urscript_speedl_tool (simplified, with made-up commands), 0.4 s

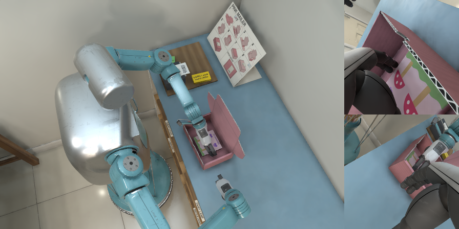R 180 1216 223, 25 97 -4, -40 14 90, 93, tips 15 -8 124, 21 101 125, 4 101 125. L 124 1340 494, 24 97 9, -39 2 92, 96, tips 16 22 117, 21 -116 118, 5 -117 120. Base. Camera 1354, -4 90 44, 100 4 0

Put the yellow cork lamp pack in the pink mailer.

right: speedl(in_tool([0.000, 0.000, 0.000, 0.00, 0.00, 0.00]), a=5)
right: rq_move(8)
right: set_thumb([0.000, 0.000, 0.000])
right: set_index([0.000, 0.000, 0.000])
right: set_middle([0.000, 0.000, 0.000])
left: speedl(in_tool([-0.044, 0.001, -0.163, -0.01, 0.00, 0.00]), a=5)
left: rq_move(0)
left: set_thumb([-0.001, -0.003, 0.002])
left: set_index([0.000, 0.005, 0.002])
left: set_middle([0.000, 0.005, 0.002])
set_base([0.000, 0.000, 0.000])
